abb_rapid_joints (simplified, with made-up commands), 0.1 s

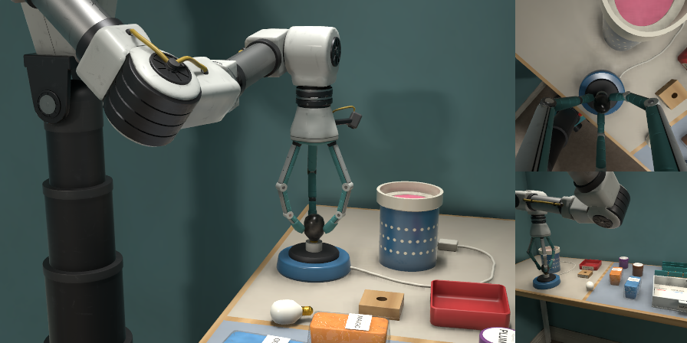R joints 51 15 -84 109 52 -97 158, 412 83 81, 0 0 -100, 37 -93 0, 35, tips 0 -23 199, 22 12 200, -21 12 199. Torso joints 496. Base. Camera 823 -1137 505, -37 89 -25, 92 38 -1
MoveAbsJ [50.6,15.1,-84.0,109.4,52.1,-97.1,158.3], v10, fine, tool0;
g_MoveTo 34.9;
Set_thumb [0.0,-22.6,199.3];
Set_index [21.6,12.5,199.5];
Set_middle [-20.9,11.7,199.2];
Set_torso [496.4];
Set_base [0.0,0.0,0.0];

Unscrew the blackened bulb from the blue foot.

MoveAbsJ [50.7,15.0,-84.0,109.3,52.2,-96.9,157.9], v10, fine, tool0;
g_MoveTo 13.9;
Set_thumb [0.0,-11.0,195.2];
Set_index [3.7,2.2,193.9];
Set_middle [-2.8,1.4,193.6];
Set_base [0.0,0.1,0.0];
